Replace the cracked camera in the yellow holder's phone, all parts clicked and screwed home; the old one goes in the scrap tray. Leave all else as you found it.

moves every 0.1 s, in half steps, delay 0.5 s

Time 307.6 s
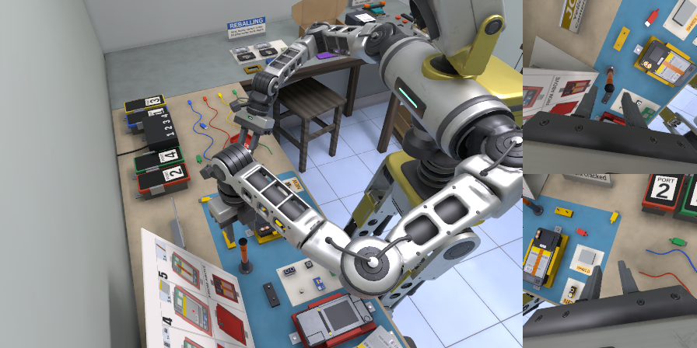C545 R479680449468586461423500563030e540627527 L481667367500600500582500557044e535624320

L499560502
L499560502
L499558502
L499546502
L499534502
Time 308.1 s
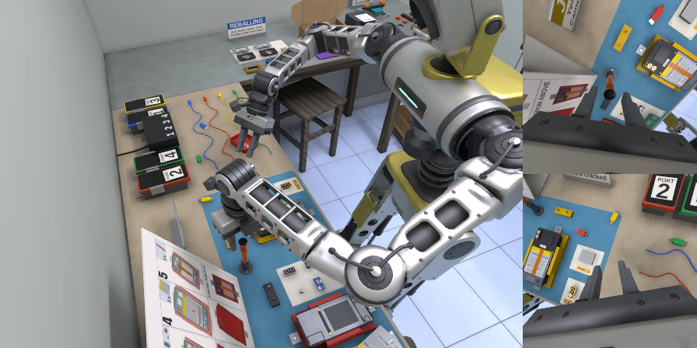C545 R479680449468586461423500563030e540627527 L482676366499600503582499557044e537628319

L499524502
L500518500
L500510500
hold
hold
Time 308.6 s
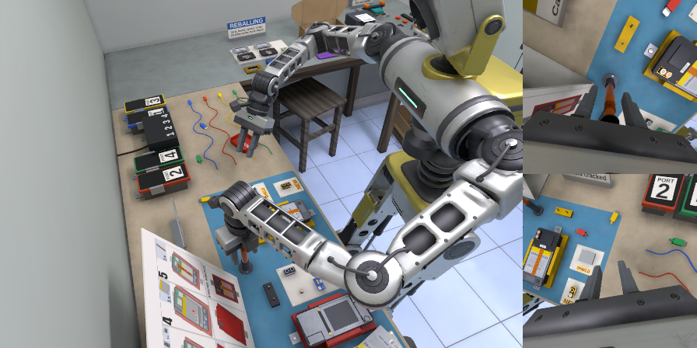C545 R479680449468586461423500563030e540627527 L482691367499600503582499557044e539635320

L500500500500500500460
L500500500500500500460
L500500500500500500474
hold
hold
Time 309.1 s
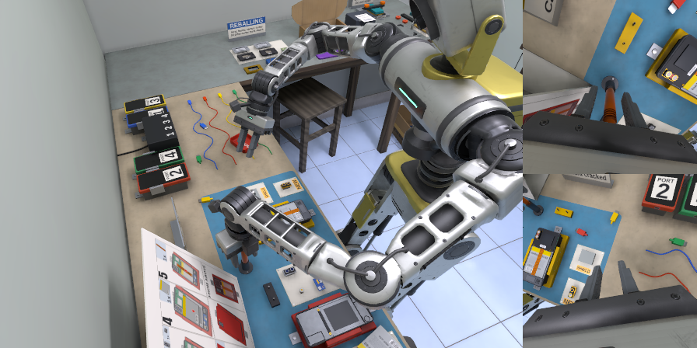C545 R479680449468586461423500563030e540627527 L481694367498600503582499557044e539636321

hold
L501488498
L501474498
L501458498
L502448501
L511450513500502500500
L524462528498506499500
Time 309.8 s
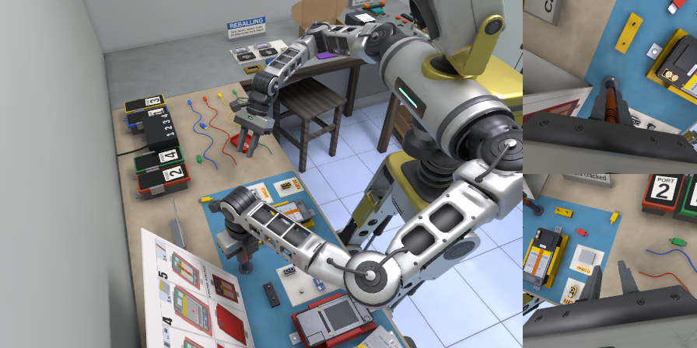C545 R479680449468586461423500563030e540627527 L481694367498600503582499557014e539636321

L534484547498510499500
L545504562498512499500e495518522
L549512566498514499500
L547510565498514499500
L545510564496512498500
